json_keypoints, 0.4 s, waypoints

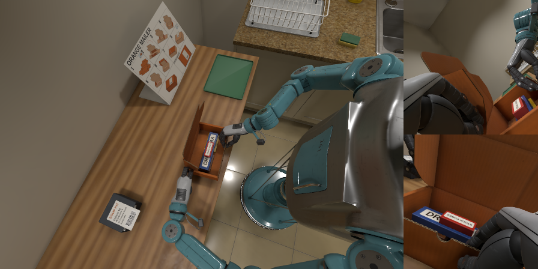R 417 -38 951, 13 43 -90, 99 1 14, 0, tips 15 41 123, 20 52 125, 5 53 124. L 518 138 1011, 14 -69 -71, -14 69 -71, 0, tips 14 -41 124, 21 -50 125, 4 -49 124. Base. Camera 378 243 1762, 18 -34 -92, -94 -32 -7
{"right": {"points": [401.7, -89.0, 1059.0, 406.8, -37.9, 950.1, 426.6, -37.7, 952.9], "thumb": [15.4, 40.8, 123.4], "index": [19.9, 52.3, 125.2], "middle": [5.2, 52.8, 124.4]}, "left": {"points": [501.1, 221.1, 1095.8, 516.6, 145.0, 1003.8, 519.4, 131.1, 1017.9], "thumb": [14.2, -40.6, 123.7], "index": [21.4, -49.6, 124.8], "middle": [3.9, -49.5, 124.4]}, "base": [0.0, 0.0, 0.000]}

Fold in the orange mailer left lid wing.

{"right": {"points": [402.1, -88.6, 1057.1, 407.2, -37.6, 948.1, 427.0, -37.5, 950.9], "thumb": [18.8, 69.4, 108.5], "index": [19.6, 31.4, 114.6], "middle": [5.1, 43.2, 119.4]}, "left": {"points": [491.2, 165.7, 1106.7, 517.9, 92.5, 1014.9, 522.8, 79.2, 1029.1], "thumb": [15.1, -43.8, 122.7], "index": [21.1, -48.4, 124.4], "middle": [4.1, -48.7, 124.3]}, "base": [-0.2, 0.1, 0.000]}
